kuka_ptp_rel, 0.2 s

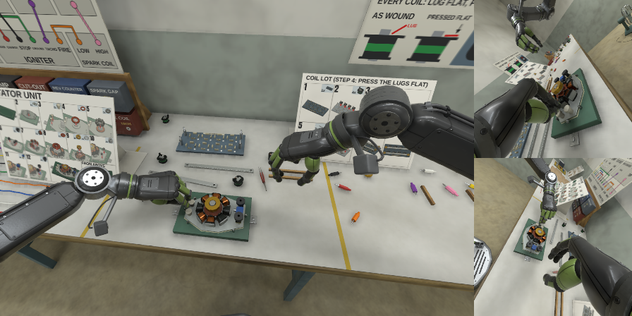R joints 72 64 -63 124 93 -65 -6, 393 -160 997, 1 1 -100, 44 90 1, 33, tips 15 23 124, 23 71 125, 6 71 125, -10 41 66, -21 39 60. L joints 45 53 -61 100 121 -46 -81, 439 105 865, 18 -44 -88, 7 90 -43, 0, tips 16 -46 123, 24 -51 126, 6 -48 124, -10 -42 59, -21 -41 53. Torso joints 406. Base. Head -6 46. Camera 102 -8 1377, 69 -7 -72, -10 -100 0

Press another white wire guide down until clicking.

R: PTP_REL {A1 -0.01, A2 -0.04, A3 -0.01, A4 -0.07, A5 0.00, A6 -0.01, A7 -0.04}
R: GRIP(32.8)
L: PTP_REL {A1 -1.32, A2 0.77, A3 0.16, A4 1.02, A5 -0.03, A6 0.69, A7 -0.62}
